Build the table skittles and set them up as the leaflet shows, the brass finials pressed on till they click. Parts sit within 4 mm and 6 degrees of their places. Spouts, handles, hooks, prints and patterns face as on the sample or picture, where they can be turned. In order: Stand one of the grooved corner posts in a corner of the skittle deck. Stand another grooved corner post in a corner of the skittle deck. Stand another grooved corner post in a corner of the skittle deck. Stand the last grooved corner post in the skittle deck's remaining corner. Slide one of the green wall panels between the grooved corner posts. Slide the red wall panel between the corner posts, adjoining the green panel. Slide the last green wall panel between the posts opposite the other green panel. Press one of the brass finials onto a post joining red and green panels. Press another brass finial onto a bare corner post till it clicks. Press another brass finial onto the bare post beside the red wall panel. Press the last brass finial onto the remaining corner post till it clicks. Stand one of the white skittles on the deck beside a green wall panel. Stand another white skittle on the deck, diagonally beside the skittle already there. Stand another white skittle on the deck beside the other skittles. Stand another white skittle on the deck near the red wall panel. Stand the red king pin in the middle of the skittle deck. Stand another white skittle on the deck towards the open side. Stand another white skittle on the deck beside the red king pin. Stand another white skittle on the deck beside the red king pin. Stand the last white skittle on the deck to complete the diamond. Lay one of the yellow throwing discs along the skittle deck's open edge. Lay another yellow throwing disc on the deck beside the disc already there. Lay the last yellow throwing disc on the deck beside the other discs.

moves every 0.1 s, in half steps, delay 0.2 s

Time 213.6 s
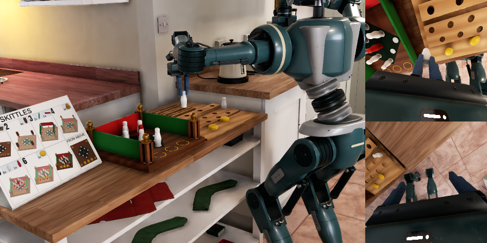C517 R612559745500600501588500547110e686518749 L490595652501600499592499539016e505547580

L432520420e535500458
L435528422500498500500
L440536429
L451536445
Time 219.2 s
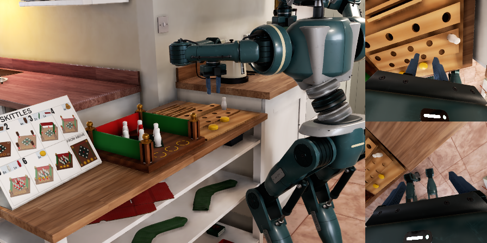C517 R612559745500600501588500548110e686517749 L529608715500600499593500537035e493551646

L542512562503502499500
L529512541
L515510521
L505504508500500500500
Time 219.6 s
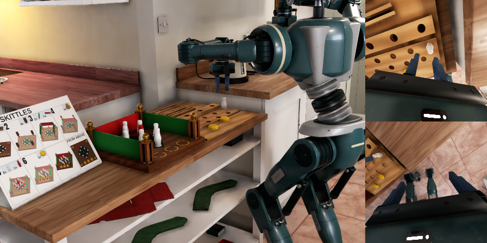C517 R612559745500600501588500548110e686517749 L539610730500600500593500536035e501552664

hold
hold
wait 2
L500518500
L500538500
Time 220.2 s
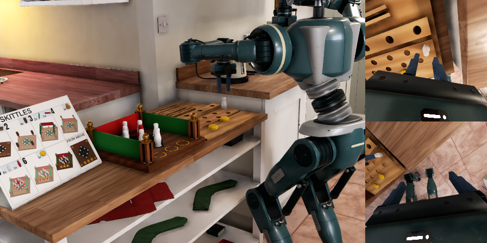C517 R612559745500600501588500548110e686517749 L540611732500600500593500536035e503553667

L498544499e502512501
L500538500
L500528500
L501522498
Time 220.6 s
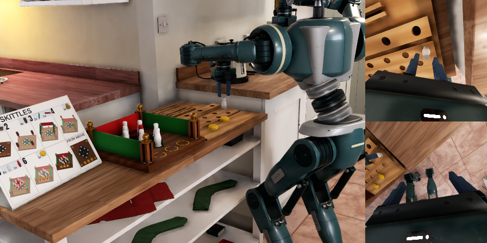C517 R612559745500600501588500548110e686518749 L540618732500600500593500536035e503556667

L500512500
hold
hold
L500498500500500500477
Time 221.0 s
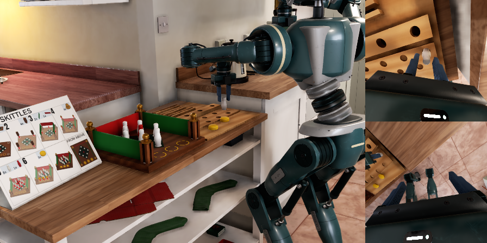C517 R612559745500600501588500547110e686518749 L540622731500600500593500536035e503557667

hold
hold
L500500500
hold
hold
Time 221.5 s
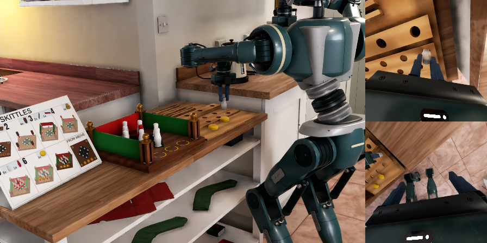C517 R612559745500600501588500548110e686518749 L540622731500600500593500536017e503557667

hold
L500494500500500500494
L500484500
L500472500
L500464500
L501462498
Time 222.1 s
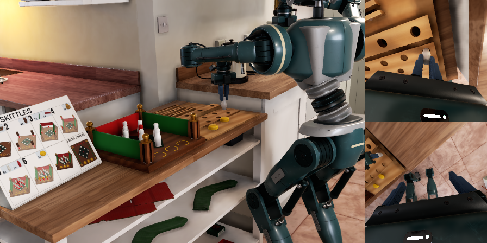C517 R612559745500600501588500548110e686518749 L540620732500600500593500536015e503556667

L499462497500498500500
L494444494500496500500
L490424489500494500500
L478420471500494500500
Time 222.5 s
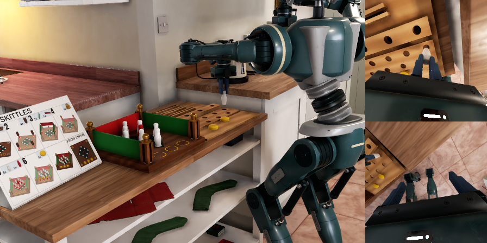C517 R612559745500600501588500548110e686518749 L540611731500600500593500537015e502551666

L461430451500494500500
L446458435498494499500
L437486425497494501500
L435500422499492502500
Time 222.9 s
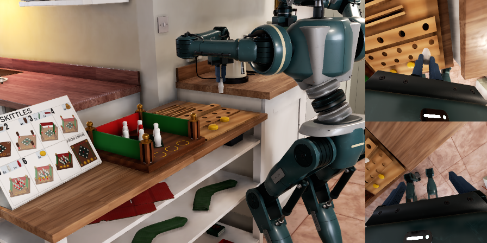C517 R612559745500600501588500548110e686518749 L535596725500600501591500541015e498546659

L433502421500492500500
L433502421498494499500
L435500422498494499500e489494401
L435500422500494500500
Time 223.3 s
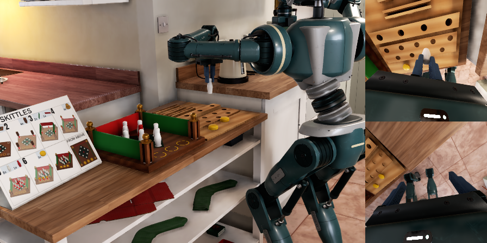C517 R612559745500600501588500548110e686518749 L521594708500600500589500546015e492546639

L433500421499494502500
L433500421499492502500
L435500422500492500500
L435500422500494500500
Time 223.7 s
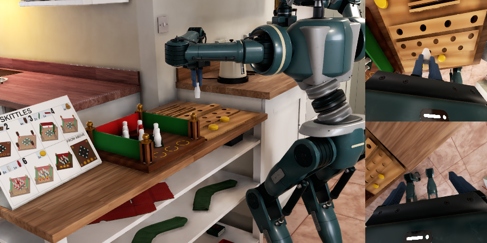C517 R612559745500600501588500548110e686518749 L505594688500600500586500551015e492547612

L432500422497494501500
L432500422497492501500
L435500422500492500500
L435500422500494500500
